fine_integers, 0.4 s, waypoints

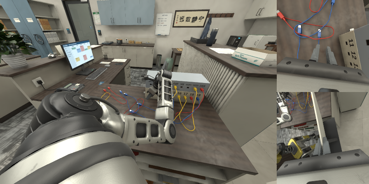R 452 -323 329, 4 58 -82, 77 -54 -35, 4. L 448 453 96, -14 40 -91, 95 32 0, 22. Base. Head 55 35. Camera 91 72 502, 47 67 -57, 82 -57 0
45232,-32316,32861,-23359,-10752,-3941,388,44798,45339,9563,-16077,-22520,-3537,2197,0,0,0,9610,6117

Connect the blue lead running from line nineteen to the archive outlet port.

45183,-32310,33024,-23315,-10704,-3896,0,42497,46458,5605,-14391,-23478,-3160,2196,20,11,1,9604,6117
